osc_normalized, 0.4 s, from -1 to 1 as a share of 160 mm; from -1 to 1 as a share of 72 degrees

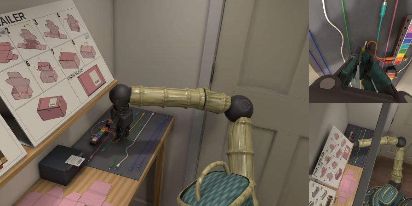R 676 -193 40, 17 -19 -97, 98 14 15, 7. Base. Camera -118 454 763, 60 -64 -48, -70 -71 6

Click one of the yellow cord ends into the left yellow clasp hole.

[0.009, 0.012, 0.030, -0.020, -0.167, -0.368, 0.87, 0.000, 0.000, 0.000]
